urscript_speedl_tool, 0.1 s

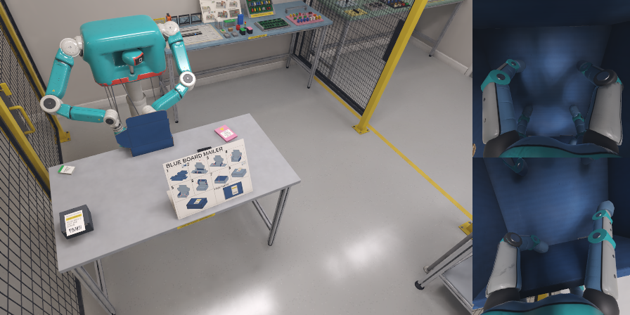R -573 1323 1293, 27 96 0, -50 14 -85, 12, tips 0 -15 109, 85 0 117, 0 11 110, -76 0 122. L -424 1320 1331, 0 100 0, 93 0 -37, 100, tips 0 56 123, 57 0 123, 0 -57 123, -55 0 123. Base. Camera 2185, 4 74 68, 100 -5 0

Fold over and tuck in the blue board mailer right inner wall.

speedl(in_tool([-0.003, -0.003, 0.004, -0.09, -0.05, 0.01]), a=5) # right
rq_move(255) # right
set_thumb([0.000, 0.000, 0.000]) # right
set_index([0.000, 0.000, 0.000]) # right
set_middle([0.000, 0.000, 0.000]) # right
set_ring([0.000, 0.000, 0.000]) # right
speedl(in_tool([0.000, 0.000, 0.000, 0.00, 0.00, 0.00]), a=5) # left
rq_move(54) # left
set_thumb([0.000, 0.000, 0.000]) # left
set_index([0.000, 0.000, 0.000]) # left
set_middle([0.000, 0.000, 0.000]) # left
set_ring([0.000, 0.000, 0.000]) # left
set_base([0.000, 0.000, 0.00])
